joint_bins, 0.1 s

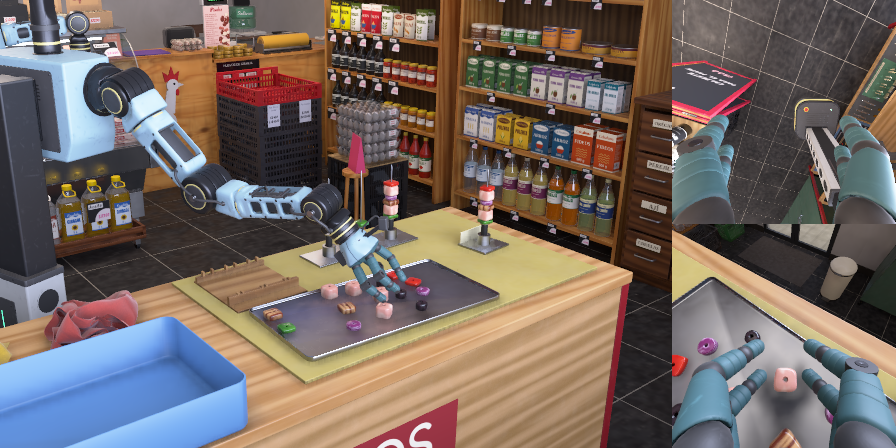R joints 11 35 88 63 2 -58 72, 162 -866 82, 18 -65 -74, -96 -27 0, 40, tips 19 -28 131, 19 28 131, -19 28 131, -19 -28 131. L joints 123 75 -111 111 102 -98 126, 419 340 303, 0 0 -100, 0 -100 0, 112, tips 19 66 131, 19 -66 131, -19 -66 131, -19 66 131. Torso joints 822. Base. Camera -1122 -1576 751, 79 52 -34, 55 -84 0

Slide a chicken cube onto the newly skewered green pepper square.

125 128 130 126 134 129 120 91 128 128 128 128 128 128 128 128 128 128 128 128 128 128 128 128 128 128 128 255 128 128 128 128 128 128 128 128 128 128 128 128 128 128 128 128
